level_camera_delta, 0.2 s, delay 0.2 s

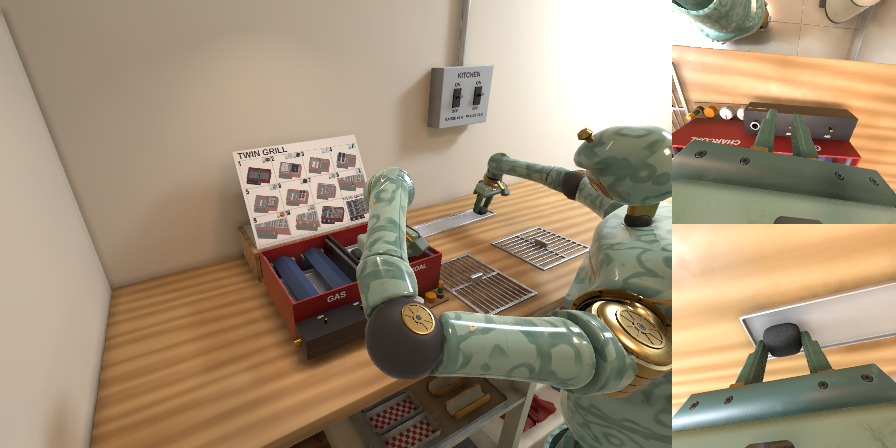R 581 578 1319, -11 97 22, -88 0 -48, 46. L 89 426 589, 1 100 0, -95 1 -32, 21. Base. Camera 606, -2 43 90, 100 4 0

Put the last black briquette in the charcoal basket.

R500473500500500500490 L500500500 B500500500
